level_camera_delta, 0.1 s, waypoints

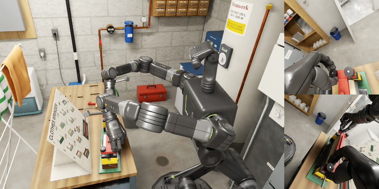R -144 728 947, 0 100 -1, 12 -1 -99, 22, tips 16 28 125, 24 66 125, 7 65 126, -10 40 66, -22 39 59. L -110 728 678, -1 100 -1, -51 0 86, 22, tips 15 -27 125, 24 -64 126, 7 -65 125, -10 -40 66, -21 -39 60. Base. Camera 881, 2 54 84, 100 -3 0

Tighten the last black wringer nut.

R500501500500500500485t500512496i500496499m500495497r500500498l501500498 L500501500500501500484t501490497i499505499m499506498r500500498l501500498 B500500500
